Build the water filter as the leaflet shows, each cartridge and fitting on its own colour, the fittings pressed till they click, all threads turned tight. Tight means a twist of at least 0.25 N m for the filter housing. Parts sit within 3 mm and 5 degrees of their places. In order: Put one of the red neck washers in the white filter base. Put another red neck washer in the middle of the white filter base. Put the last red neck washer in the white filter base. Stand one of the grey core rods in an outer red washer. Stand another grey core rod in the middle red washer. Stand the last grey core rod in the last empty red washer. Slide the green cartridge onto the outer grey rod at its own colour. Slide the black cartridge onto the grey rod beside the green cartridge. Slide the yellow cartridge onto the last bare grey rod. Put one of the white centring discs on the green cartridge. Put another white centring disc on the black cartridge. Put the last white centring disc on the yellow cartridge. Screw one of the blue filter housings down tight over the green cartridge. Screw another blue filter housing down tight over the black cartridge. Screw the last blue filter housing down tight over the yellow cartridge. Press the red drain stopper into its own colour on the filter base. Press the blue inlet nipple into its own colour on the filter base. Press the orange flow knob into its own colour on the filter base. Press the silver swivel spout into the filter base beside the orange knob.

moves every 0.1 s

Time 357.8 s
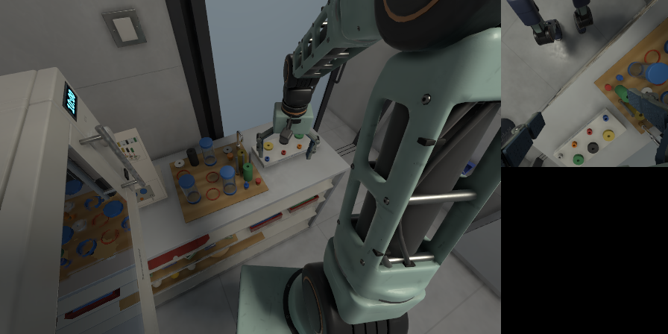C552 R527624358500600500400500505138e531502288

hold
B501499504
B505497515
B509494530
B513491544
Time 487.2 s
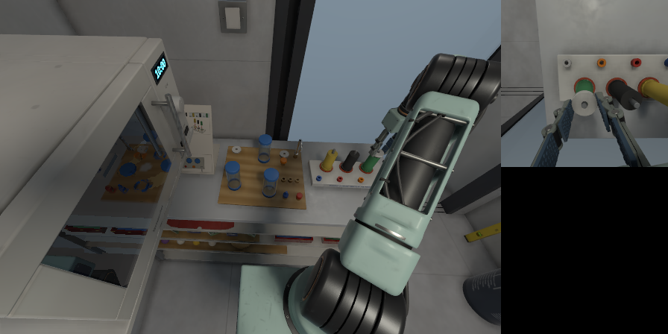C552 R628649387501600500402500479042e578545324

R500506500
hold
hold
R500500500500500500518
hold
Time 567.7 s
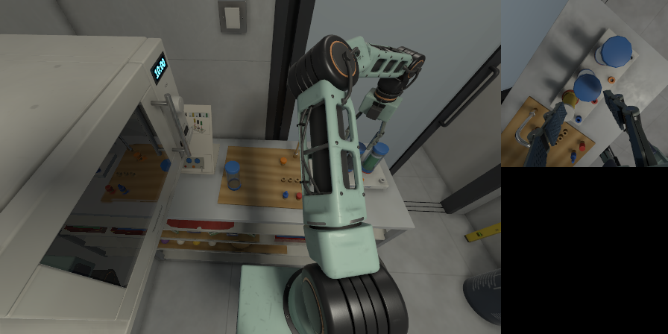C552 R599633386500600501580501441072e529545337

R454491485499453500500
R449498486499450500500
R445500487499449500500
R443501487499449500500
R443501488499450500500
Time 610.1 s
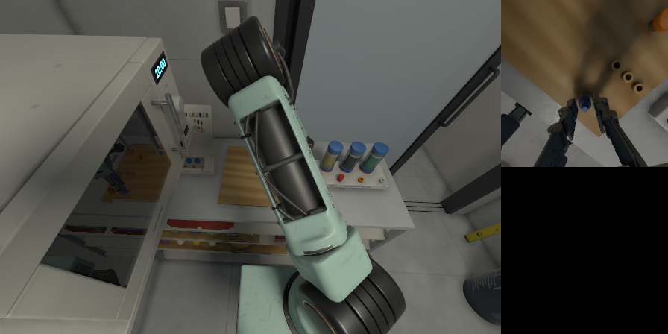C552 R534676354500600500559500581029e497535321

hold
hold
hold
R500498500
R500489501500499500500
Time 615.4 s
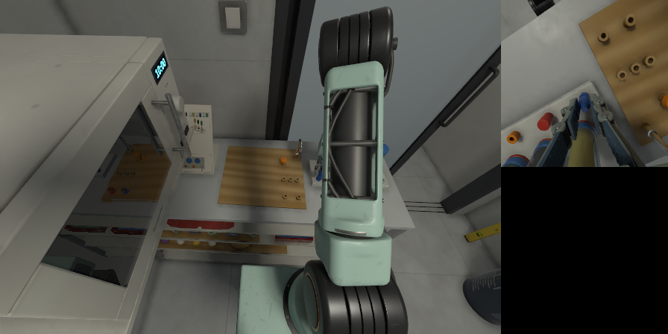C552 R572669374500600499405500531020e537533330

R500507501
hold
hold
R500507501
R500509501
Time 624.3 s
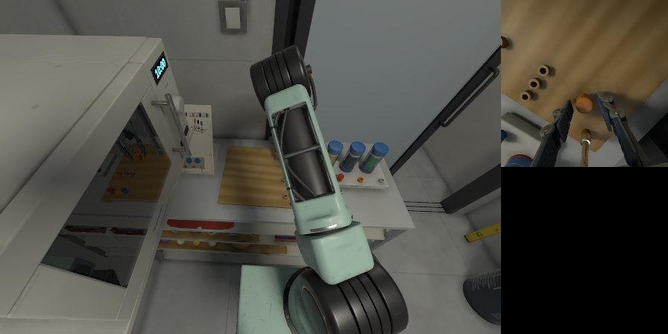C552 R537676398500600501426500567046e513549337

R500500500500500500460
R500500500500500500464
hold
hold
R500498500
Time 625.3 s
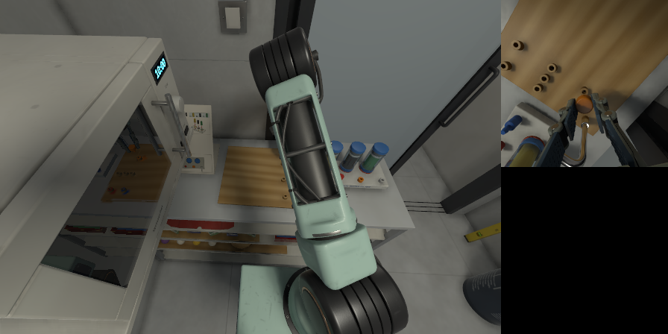C552 R537660398500600502426499567028e513539331

R504444499
R512446496499498500500
R524452493499496500500e510478485
R539464489499494500500
R548479485499493500500
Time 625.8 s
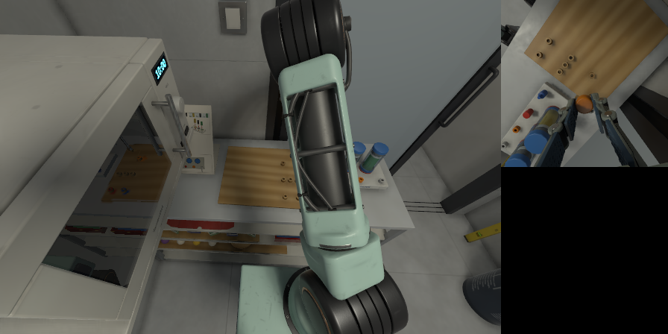C552 R548633395501600501422500562028e518526322

R553490483500492500500
R555495482500492500500
R555497482500492500500
R556497482500492500500
R556497481500492499500e525500500
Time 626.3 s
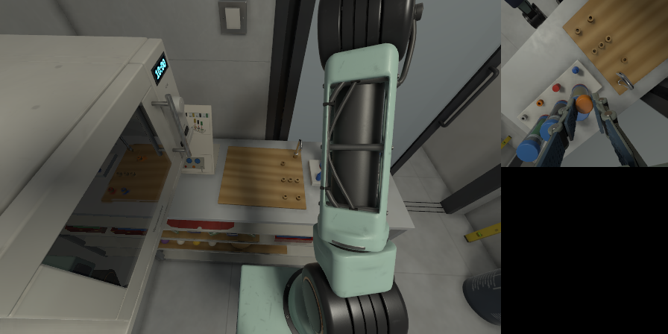C552 R575630386500600501414499551028e534521319

R555497481500492499500
R554499482500492499500
R554502482499492500500
R551513483499492500500
R544527486500493499500
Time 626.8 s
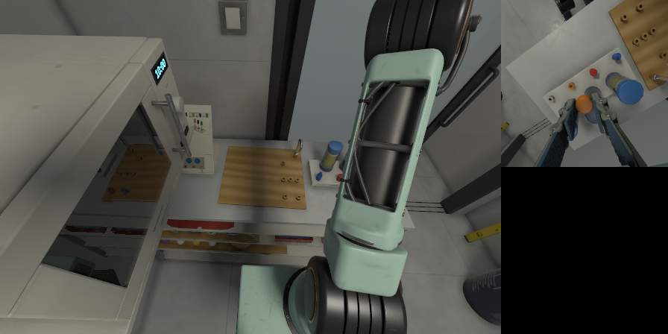C552 R607631374500600500406500535028e550524320

R530542490501495499500
R516551494
R506554497e511525517
R501551499e507525517
R499541500
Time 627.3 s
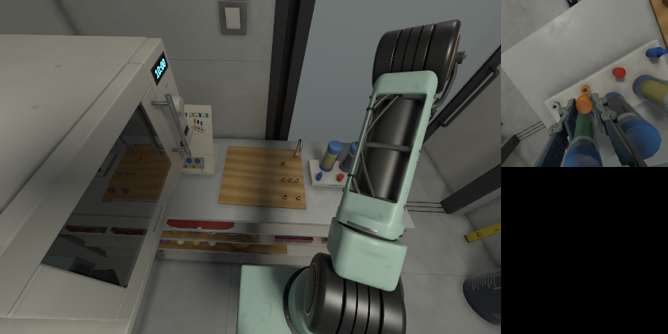C552 R617658371500600501405500531028e560537328

R499528500
R499515500
hold
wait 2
R500500500
R499500500
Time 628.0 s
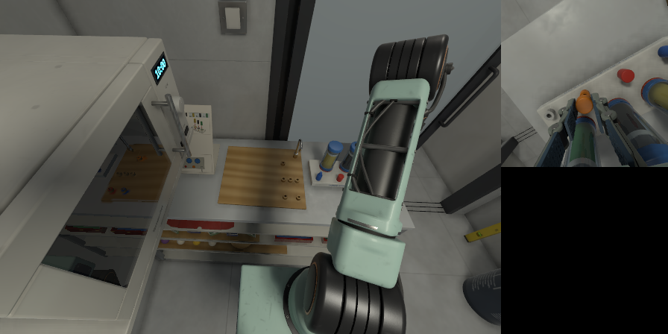C552 R616666371501600501405500531028e561541330

hold
R499501500
R500506500
R500510500
R500512500
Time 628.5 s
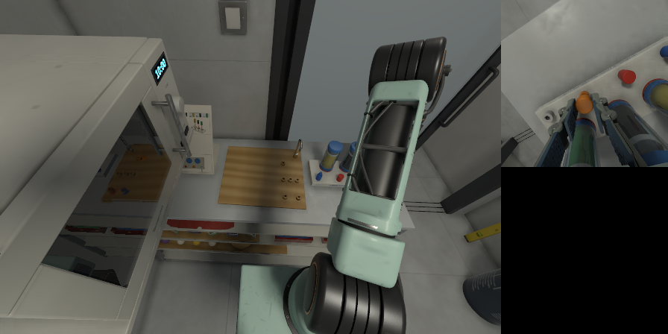C552 R616668371501600501405500531028e562543331

R500511500
R500511500
R500507500
hold
hold
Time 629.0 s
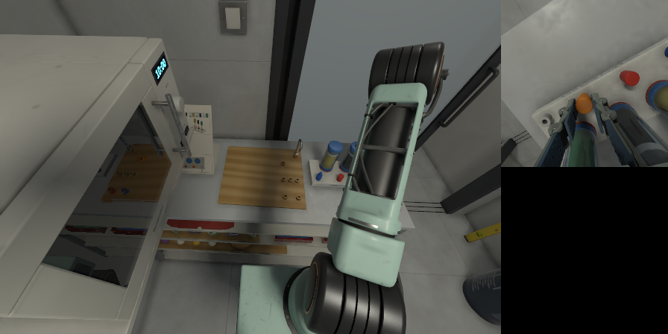C552 R616670372500600501405500531028e563544332

R500505500
R500509500
R501512500
R501515500
hold
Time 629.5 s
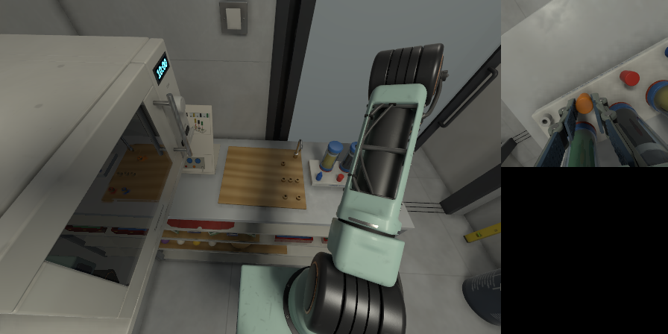C552 R617671372500600502405500531027e564545333

R500514500
R500509500
R500505500
R500504500
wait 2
R501501500
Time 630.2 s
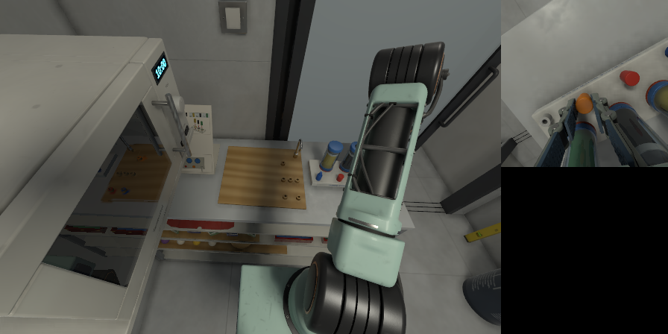C552 R616670372501600501405500531027e563544332

R501498500
hold
hold
R501498500500500500513
hold
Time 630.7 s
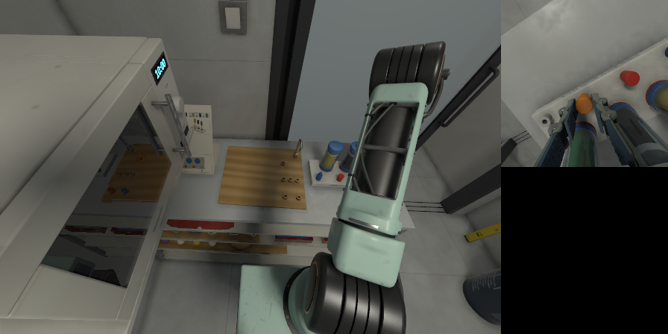C552 R616670371500600501405500531031e563544331

hold
R499499500
hold
hold
R500494500
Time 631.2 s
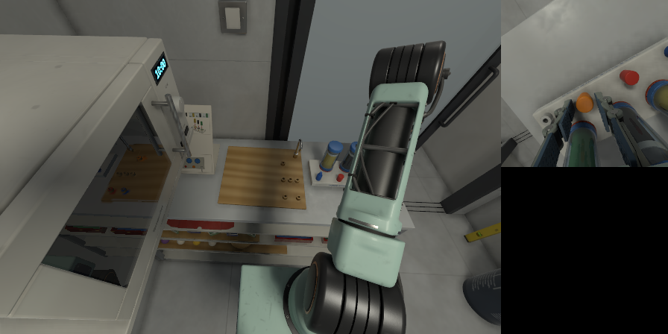C552 R616670371500600501405500531041e563544331

R500484500
R500471500
R499460500
R500452501
R500448500e488478487
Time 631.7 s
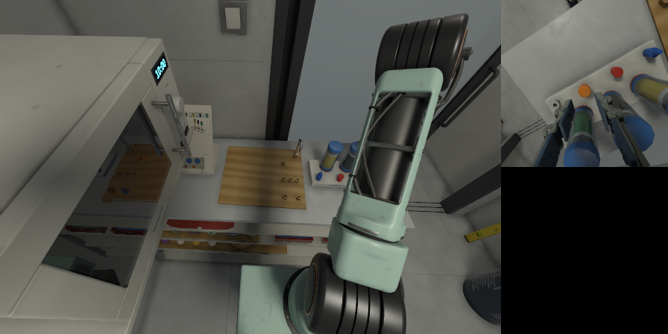C552 R616650371501600502405500531041e559534326

R496446503499499500500e486479487
R489447507e485480487
R479455513500498500500e483483489
R466468519500496501500e479487493
R457482525500495500500
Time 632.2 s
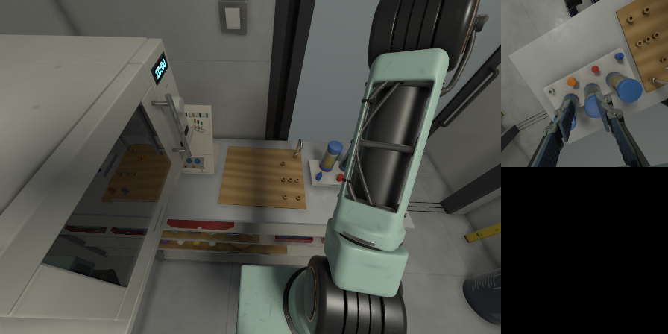C552 R605626378501600502404500527041e549523320

R453495527501496500500
R451502528502496500500
R452504527502495500500
R451504528502495500500
R452504527501495500500
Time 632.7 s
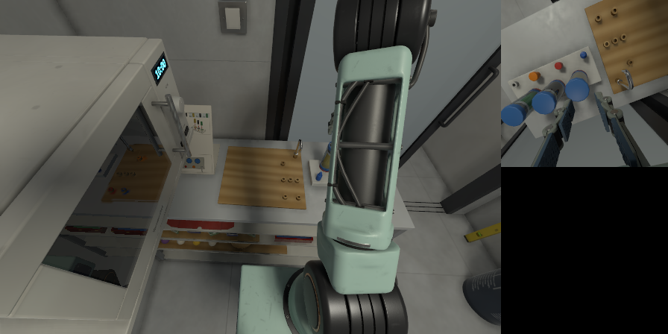C552 R581627392501600504402500519041e537523321

R452506526501495500500
R452509527502495500500
R457516524502496500500e481513511
R465525520501497501500e484517514
R476531514501498501500
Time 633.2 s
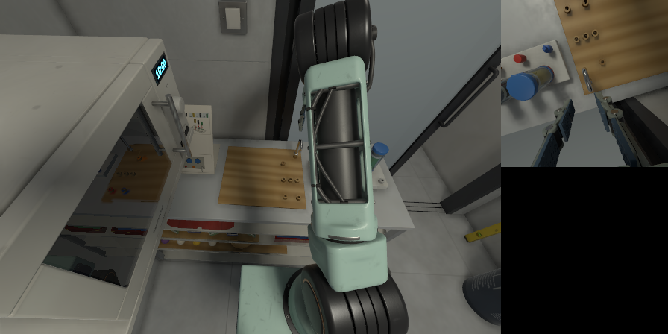C552 R556636406501600506401500511041e527530327

R488528507501498500500
R495520502
R499508500
hold
hold
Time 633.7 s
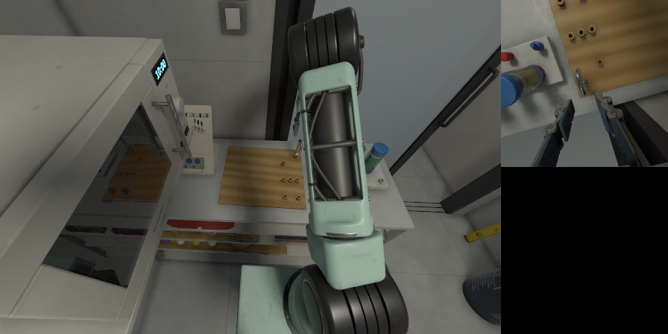C552 R553643407501600507400500509041e526534330

hold
R501510500500500500496
R501521500500499500500
R501528501
R500530501
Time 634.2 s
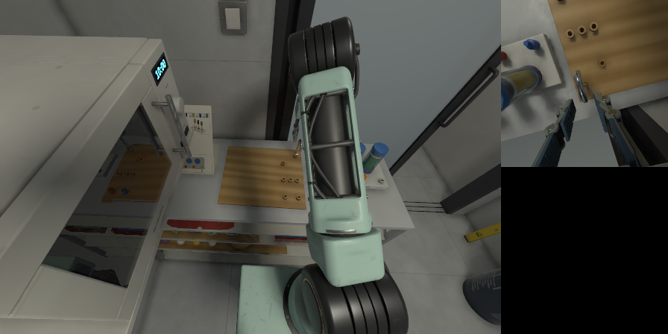C552 R554652408501600507400500509037e527537332

R500526502501500500500
R501519502
R500510500
R500503500
hold
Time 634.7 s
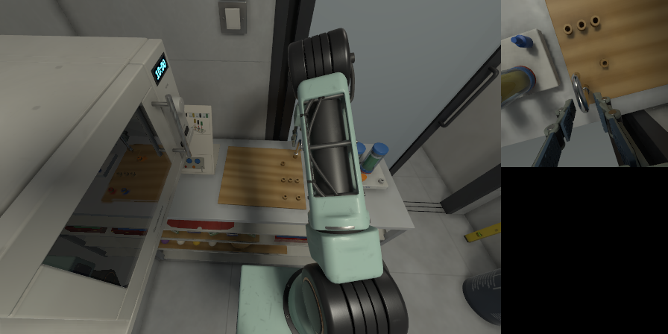C552 R554659408501600508400500508037e528541335

hold
R500500500500500500463
hold
hold
hold
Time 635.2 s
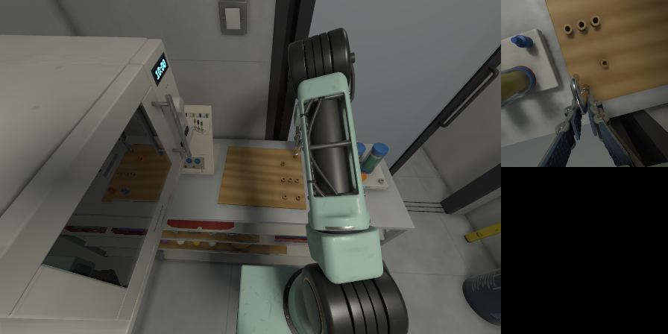C552 R554659408501600508400500508011e528541335

hold
hold
R501497500
R501487500
R500474501
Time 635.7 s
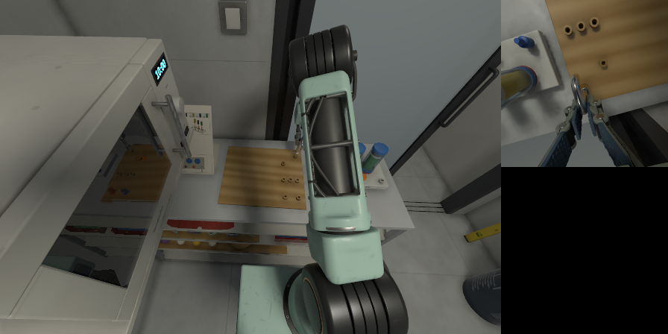C553 R554657408500600507400500508010e528540334

R500459501
R499450500
R501444499e498480484
R505442498e500480483
R516447493e507481484
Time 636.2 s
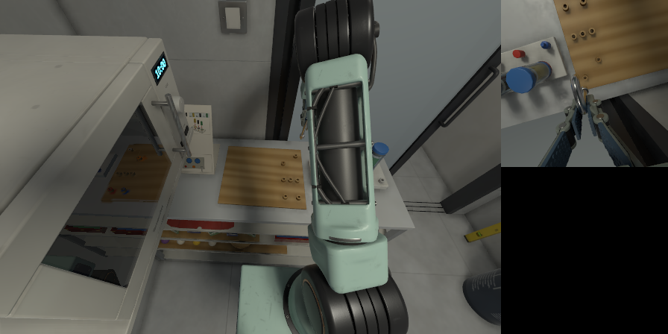C552 R555626407501600508400500508010e527528326

R529453488e513482485
R543469482499499501500e519487489
R551483478498499501500
R555493476498500500500
R555498476498500500500
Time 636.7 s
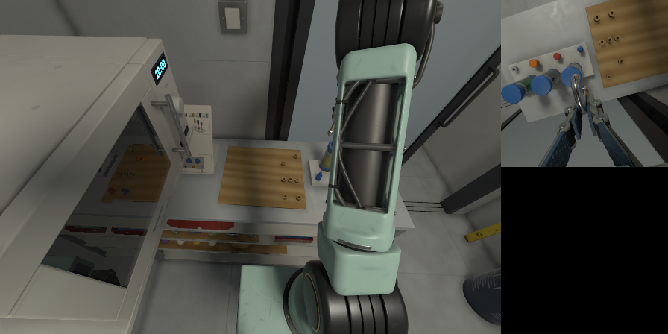C552 R578614397500600506400499508010e537522319

R555500476
R554500477498500500500
R555499475498500499500
R556499475
R555499476499499499500
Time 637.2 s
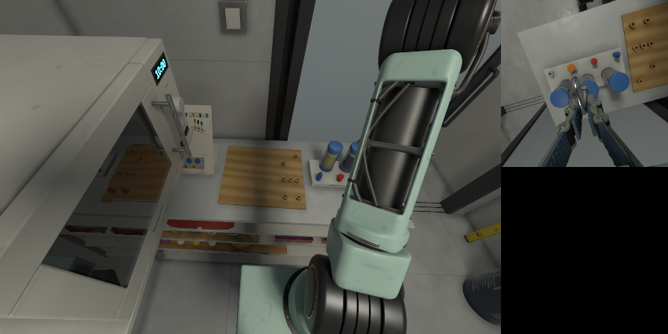C552 R611614382500600503400500507010e552523318

R556501476498499500500e528513503
R553509477
R549520479
R537536483500500499500
R524550489
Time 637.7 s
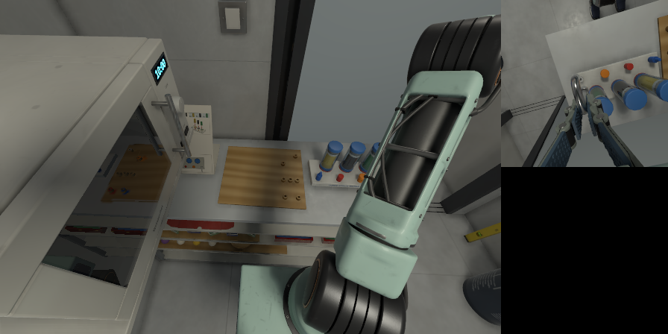C552 R636626371499600501400499507010e568532320

R510555496
R502553498
R500543499
R499531500
R499516500
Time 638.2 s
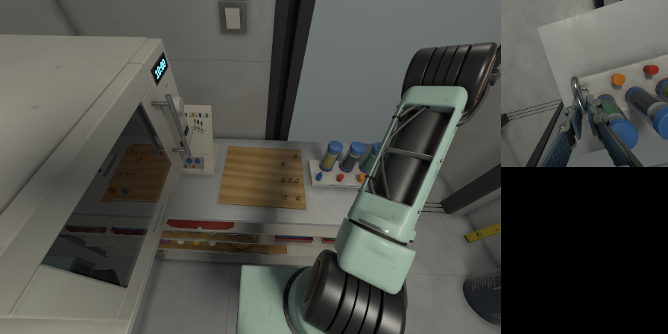C552 R638648370500600501400500506010e573541325

hold
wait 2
R500500500
R500500499
hold
R500501499
